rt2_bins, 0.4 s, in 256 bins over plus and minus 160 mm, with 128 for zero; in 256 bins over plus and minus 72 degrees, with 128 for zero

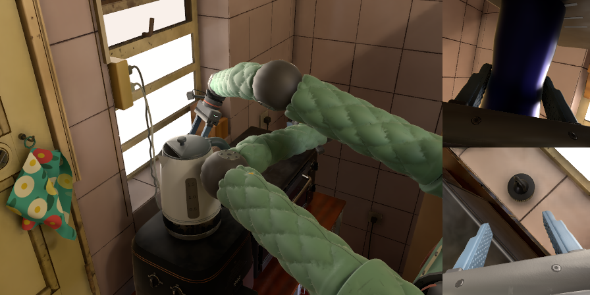R 996 -269 103, 21 43 -88, 90 -44 0, 69. L 737 -547 117, 73 -59 -34, 63 78 0, 64. Camera 109 688 800, 55 -67 -50, -79 -62 -3

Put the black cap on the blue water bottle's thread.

0 151 149 109 128 128 128 96 128 128 128 128 128 128 128
